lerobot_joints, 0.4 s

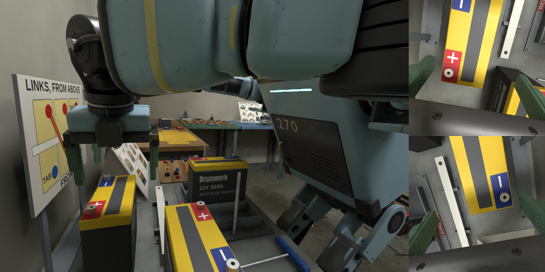R joints 124 6 -99 60 107 -77 -39, 610 9 210, -1 20 -98, 100 0 -1, 110. L joints 120 27 -89 73 100 -83 -44, 610 126 212, -1 -22 -98, -100 1 1, 110. Torso joints 392. Base. Camera 557 479 352, -28 -94 -19, -96 28 5
{"right_j1.pos": 124.4, "right_j2.pos": 6.2, "right_j3.pos": -98.7, "right_j4.pos": 59.6, "right_j5.pos": 107.0, "right_j6.pos": -77.5, "right_j7.pos": -38.6, "right_grip.pos": 100, "left_j1.pos": 119.6, "left_j2.pos": 26.6, "left_j3.pos": -89.3, "left_j4.pos": 73.2, "left_j5.pos": 100.2, "left_j6.pos": -82.9, "left_j7.pos": -44.1, "left_grip.pos": 100, "t1.pos": 392.0, "forward.pos": 0.0, "left.pos": 0.0, "turn_left.pos": 0.0}

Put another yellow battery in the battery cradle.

{"right_j1.pos": 124.3, "right_j2.pos": 6.0, "right_j3.pos": -98.7, "right_j4.pos": 59.3, "right_j5.pos": 107.1, "right_j6.pos": -77.5, "right_j7.pos": -38.7, "right_grip.pos": 100, "left_j1.pos": 119.6, "left_j2.pos": 26.6, "left_j3.pos": -89.3, "left_j4.pos": 73.0, "left_j5.pos": 100.2, "left_j6.pos": -82.9, "left_j7.pos": -44.3, "left_grip.pos": 100, "t1.pos": 392.0, "forward.pos": 19.2, "left.pos": 3.7, "turn_left.pos": 0.0}
